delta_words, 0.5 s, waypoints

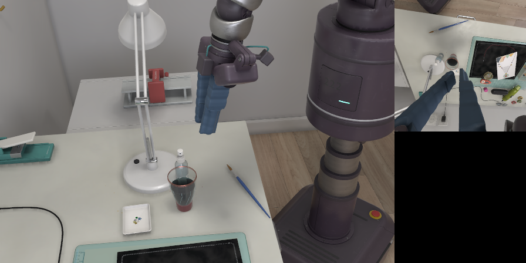R -3 585 795, -22 97 -6, 34 2 -94, 14. Camera 863, -2 60 80, 100 4 0

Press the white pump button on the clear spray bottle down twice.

R left 64 down 74 away 101 tipnear 5 cw 11 tipleft 10
